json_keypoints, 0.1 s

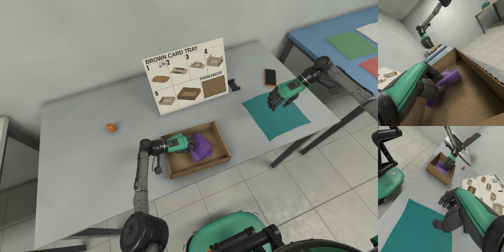R 534 -376 942, 0 4 -100, 9 100 4, 44, tips 15 17 124, 21 76 125, 4 76 125, -13 76 122, -27 79 109. L 534 61 833, -3 -50 -86, 6 86 -50, 0, tips 17 -42 123, 22 -56 126, 4 -52 125, -12 -48 122, -28 -51 109. Base. Camera 219 162 1601, 49 -16 -86, -36 -93 -4
{"right": {"points": [533.9, -380.8, 1061.9, 531.3, -408.2, 940.8, 537.2, -344.7, 943.1], "thumb": [15.1, 17.4, 124.1], "index": [21.0, 76.5, 125.1], "middle": [4.0, 75.9, 125.0], "ring": [-12.6, 76.4, 121.6], "little": [-27.4, 78.8, 109.3]}, "left": {"points": [538.7, 120.9, 936.1, 535.0, 69.2, 827.5, 533.9, 51.9, 837.6], "thumb": [17.3, -42.1, 122.5], "index": [21.8, -56.5, 125.8], "middle": [4.0, -52.1, 125.0], "ring": [-12.4, -48.1, 121.9], "little": [-27.8, -50.5, 109.2]}, "base": [0.0, 0.0, 0.000]}

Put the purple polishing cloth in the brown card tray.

{"right": {"points": [533.8, -380.7, 1062.0, 531.3, -407.9, 940.9, 537.1, -344.8, 943.2], "thumb": [15.2, 17.4, 124.1], "index": [20.9, 75.8, 125.1], "middle": [4.0, 76.0, 125.0], "ring": [-12.5, 76.5, 121.6], "little": [-27.3, 79.3, 109.3]}, "left": {"points": [538.8, 120.1, 937.1, 535.2, 69.3, 828.0, 534.0, 52.0, 837.9], "thumb": [16.3, -52.0, 118.5], "index": [20.8, -47.5, 121.8], "middle": [4.0, -51.1, 123.0], "ring": [-12.4, -52.1, 121.9], "little": [-27.8, -53.5, 109.2]}}
